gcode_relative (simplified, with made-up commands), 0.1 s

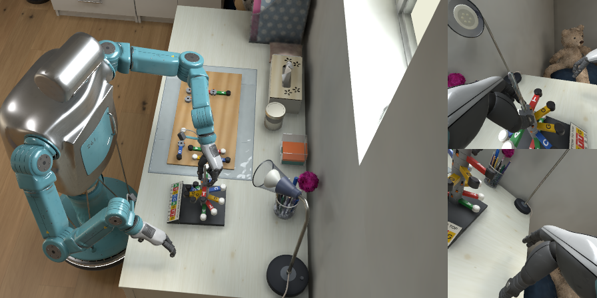R 492 -263 118, 0 0 -100, 100 0 0, 96, tips 15 -12 123, 21 106 124, 4 106 125. L 564 -7 187, -16 -39 -91, -92 39 0, 13, tips 16 -29 124, 16 -67 125, 6 -45 63. Base. Camera 877 -816 1630, -17 54 -82, 94 34 3

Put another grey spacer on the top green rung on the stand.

T2 G91 G1 X0.0 Y0.0 Z0.0 A0.0 B0.0 C0.0 S0.0
T2 M100 (thumb) -0.5 4.8 1.9
T2 M100 (index) -0.5 -3.9 1.5
